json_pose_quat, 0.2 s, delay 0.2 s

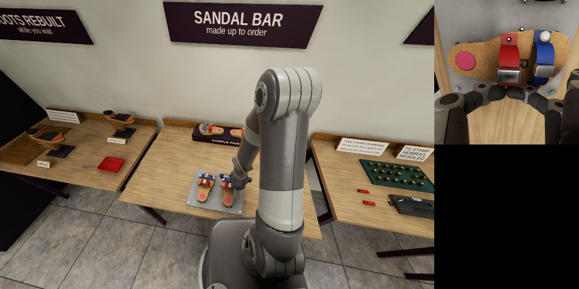R 373 37 880, 1 0 -100, 98 -19 1, 0, tips 0 -13 156, 30 112 167, 0 9 158, -30 111 167. Base. Camera 18 155 1701, 65 -1 -76, -1 -100 0
{"arm": {"position": [0.373, 0.037, 0.880], "rotation": [0.001, 0.772, 0.636, 0.003], "gripper": 0.000, "thumb": [0.000, -0.013, 0.156], "index": [0.030, 0.112, 0.167], "middle": [0.000, 0.009, 0.158], "ring": [-0.030, 0.111, 0.167]}, "base": [0.000, 0.000, 0.000]}

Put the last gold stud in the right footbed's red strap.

{"arm": {"position": [0.387, 0.017, 0.914], "rotation": [0.001, 0.772, 0.635, 0.002], "gripper": 0.025, "thumb": [0.000, -0.025, 0.158], "index": [0.030, 0.121, 0.160], "middle": [0.000, 0.022, 0.160], "ring": [-0.030, 0.125, 0.156]}}
